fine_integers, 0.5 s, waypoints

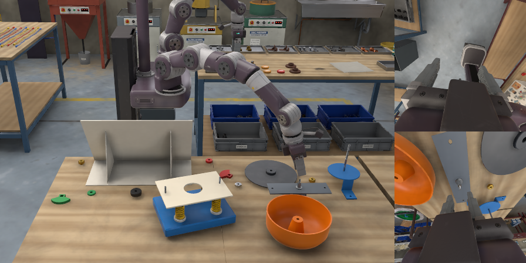R 531 -574 145, 30 -1 -96, 0 100 0, 34. L 400 300 333, 0 0 -100, 0 -100 0, 94. Base. Camera 96 -1803 914, 5 89 -45, 100 -4 2
53141,-57398,14529,33,28413,-71,3432,40034,30028,33271,-31404,3,29,9400,0,0,0

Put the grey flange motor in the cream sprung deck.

53553,-57462,8569,38,28308,-81,3432,39981,30052,33281,-31404,3,4,9400,-3,1,-1
